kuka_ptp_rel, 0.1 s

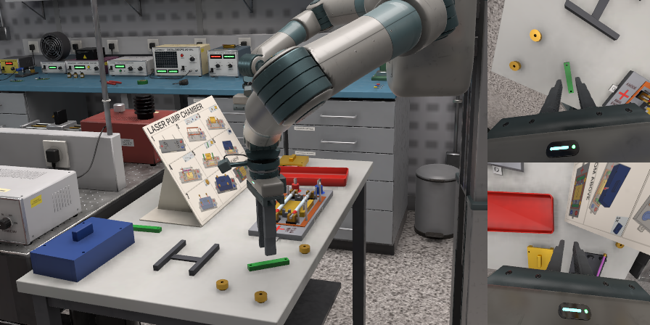R joints 80 60 -106 108 -103 68 -28, 524 -375 95, 0 0 -100, 98 -18 0, 22. L joints 75 58 -115 127 -121 66 102, 405 298 52, 0 0 -100, 41 -91 0, 34. Torso joints 875. Base. Camera 223 1533 633, 17 -94 -29, -99 -16 -5

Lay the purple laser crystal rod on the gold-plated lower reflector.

R: PTP_REL {A1 -0.15, A2 -0.42, A3 0.47, A4 -4.41, A5 1.84, A6 -0.32, A7 -4.36}
